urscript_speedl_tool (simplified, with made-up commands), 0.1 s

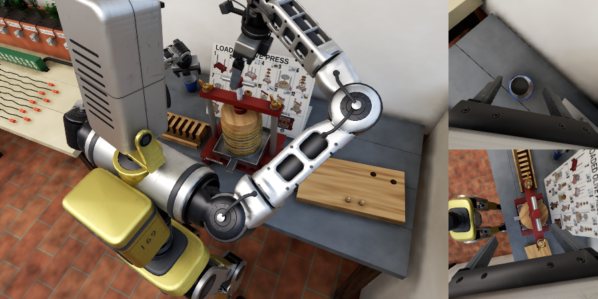R 0 524 632, -25 96 11, 42 1 91, 110. L -246 903 1091, -4 88 46, 100 0 10, 84. Base. Camera 999, -8 81 59, 100 9 0

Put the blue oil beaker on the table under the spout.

right: speedl(in_tool([0.000, 0.000, 0.000, 0.00, 0.00, 0.00]), a=5)
right: rq_move(0)
left: speedl(in_tool([-0.059, 0.003, 0.116, 0.00, 0.00, 0.00]), a=5)
left: rq_move(60)
set_base([0.000, 0.000, 0.00])
